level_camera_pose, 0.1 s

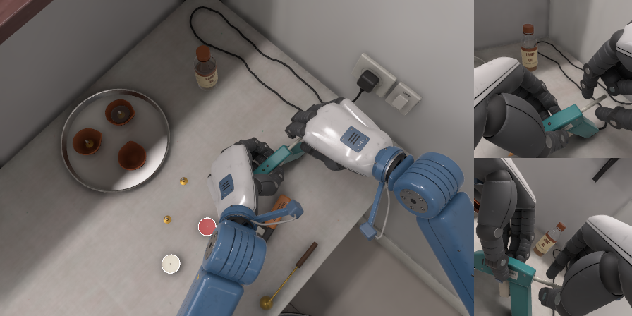R 129 839 271, -29 90 31, -71 -42 57, 6, tips 21 47 176, 22 86 178, 8 61 106, -14 57 94, -31 55 84. L 69 873 230, 52 79 33, 53 0 -85, 20, tips 23 -45 176, 29 -87 177, 6 -85 177, -18 -82 173, -39 -85 155. Camera 953, 0 96 27, 100 0 0
R532710318471590531429458557006t500500500i500500500m500500500r500500500l500500500 L517718307552579533553500415020t500500500i500500500m500500500r500500500l500500500

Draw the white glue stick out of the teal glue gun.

R532710318471590531429458557001t500505500i500496500 L517718307552579533553500415005t498471490i500514495m501511495r501504499
